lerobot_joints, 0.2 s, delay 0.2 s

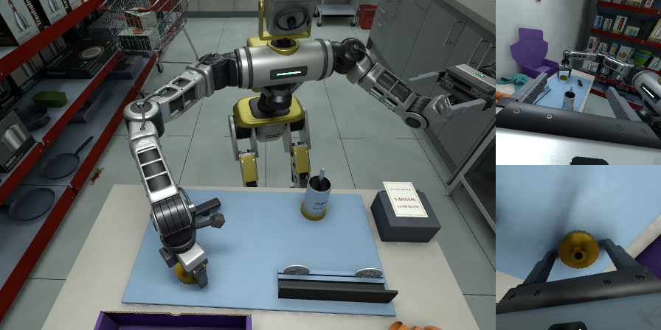R joints 92 45 -97 61 -86 86 -104, 556 -362 27, 0 0 -100, 87 49 0, 93. L joints 52 40 0 93 -55 89 -37, 436 207 331, 6 -100 -7, -100 -6 -3, 110. Torso joints 294. Base. Camera 873 -277 660, -69 13 -71, 20 98 -2
{"right_j1.pos": 92.3, "right_j2.pos": 45.1, "right_j3.pos": -97.0, "right_j4.pos": 60.8, "right_j5.pos": -85.9, "right_j6.pos": 86.3, "right_j7.pos": -104.1, "right_grip.pos": 85, "left_j1.pos": 51.9, "left_j2.pos": 39.8, "left_j3.pos": -0.3, "left_j4.pos": 93.1, "left_j5.pos": -55.4, "left_j6.pos": 89.0, "left_j7.pos": -37.1, "left_grip.pos": 100, "t1.pos": 294.0, "forward.pos": 0.0, "left.pos": 0.0, "turn_left.pos": 0.0}

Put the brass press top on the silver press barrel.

{"right_j1.pos": 91.9, "right_j2.pos": 45.1, "right_j3.pos": -97.0, "right_j4.pos": 60.7, "right_j5.pos": -86.0, "right_j6.pos": 85.8, "right_j7.pos": -104.2, "right_grip.pos": 48, "left_j1.pos": 51.9, "left_j2.pos": 39.8, "left_j3.pos": -0.3, "left_j4.pos": 93.1, "left_j5.pos": -55.4, "left_j6.pos": 89.0, "left_j7.pos": -37.2, "left_grip.pos": 100, "t1.pos": 294.0, "forward.pos": -0.2, "left.pos": 0.0, "turn_left.pos": 0.0}
